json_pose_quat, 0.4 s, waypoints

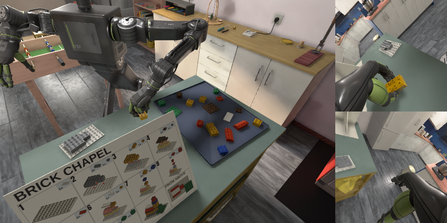R 379 -129 227, 0 0 -100, 100 0 0, 96, tips 15 -12 123, 21 106 124, 4 106 125, -13 107 122, -28 104 102. L 322 350 81, 0 0 -100, -65 76 0, 27, tips 15 -25 124, 23 -67 125, 6 -67 125, -10 -43 56, -22 -42 51. Base. Camera 859 588 626, -71 -16 -69, -22 98 1
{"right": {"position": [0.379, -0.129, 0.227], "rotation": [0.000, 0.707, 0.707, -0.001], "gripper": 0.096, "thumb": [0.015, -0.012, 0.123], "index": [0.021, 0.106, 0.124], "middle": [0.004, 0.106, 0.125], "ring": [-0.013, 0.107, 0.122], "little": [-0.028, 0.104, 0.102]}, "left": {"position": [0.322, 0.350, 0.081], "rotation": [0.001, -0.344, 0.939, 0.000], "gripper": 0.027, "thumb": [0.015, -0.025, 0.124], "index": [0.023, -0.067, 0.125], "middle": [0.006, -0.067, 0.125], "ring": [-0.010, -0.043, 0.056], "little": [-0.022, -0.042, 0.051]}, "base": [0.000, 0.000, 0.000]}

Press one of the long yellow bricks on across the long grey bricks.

{"right": {"position": [0.379, -0.130, 0.226]}, "left": {"position": [0.388, 0.271, 0.081], "rotation": [0.001, -0.410, 0.912, -0.004], "gripper": 0.012, "thumb": [0.016, -0.041, 0.121], "index": [0.023, -0.061, 0.124], "middle": [0.006, -0.060, 0.123], "little": [-0.021, -0.042, 0.051]}}
